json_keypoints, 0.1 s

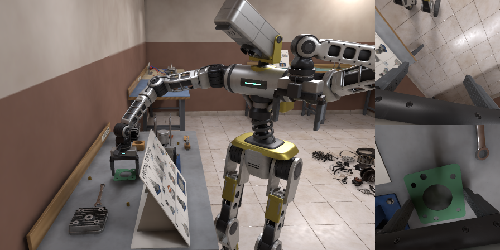R 430 -457 796, 0 0 -100, 75 -67 0, 99. L 330 270 1183, 0 0 -100, 0 100 0, 110. Base. Camera 1117 573 1431, -70 -64 -32, -68 73 0
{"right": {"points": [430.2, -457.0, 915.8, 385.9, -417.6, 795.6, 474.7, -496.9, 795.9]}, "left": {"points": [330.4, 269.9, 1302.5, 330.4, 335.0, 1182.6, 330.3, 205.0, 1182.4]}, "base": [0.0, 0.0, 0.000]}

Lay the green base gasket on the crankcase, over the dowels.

{"right": {"points": [405.7, -496.9, 944.7, 364.9, -460.4, 824.8, 446.5, -533.4, 824.7]}, "left": {"points": [330.1, 269.4, 1302.7, 330.1, 334.6, 1182.8, 330.0, 204.6, 1182.6]}}
